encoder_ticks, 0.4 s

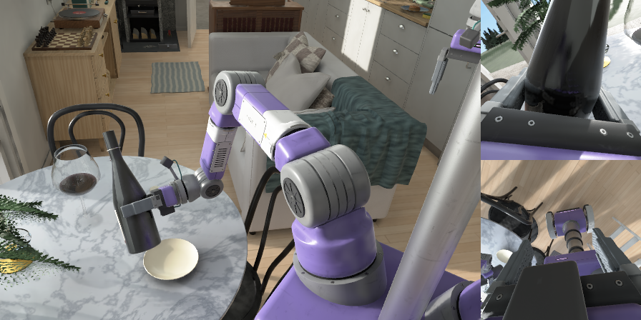R joints -45 33 -12 75 -10 84 36, 427 46 526, 0 0 -100, 0 -100 0, 94. L joints 55 61 -21 94 -89 75 -43, 2 656 180, -85 51 -12, 48 67 -57, 88. Torso joints 344. Camera -471 19 835, 71 45 -55, 56 -83 4
1534,2429,1908,2896,1936,3005,2459,94,2669,2748,1812,3114,1032,2896,1556,88,344

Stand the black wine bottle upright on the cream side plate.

1535,2427,1908,2898,1937,3004,2458,94,2606,2741,1783,3288,884,2899,1878,78,344
